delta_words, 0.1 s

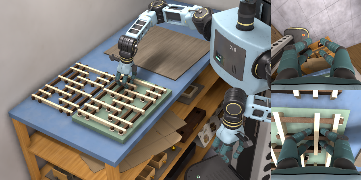R -106 1069 1484, -11 99 7, 54 0 84, 21, tips 18 -18 131, 19 19 131, -19 17 130, -19 -17 129. L 252 967 914, -1 100 0, -88 -1 -47, 20, tips 19 18 131, 19 -18 131, -19 -18 131, -19 18 131. Base. Camera 1911, -3 60 80, 100 6 0

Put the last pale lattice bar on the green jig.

R up 6 away 1 tipaway 0 close 1t500500500i500499500m500509503r500492502 L left 1 tipaway 0t500499500i500500500m500501500r500500500 B500500500
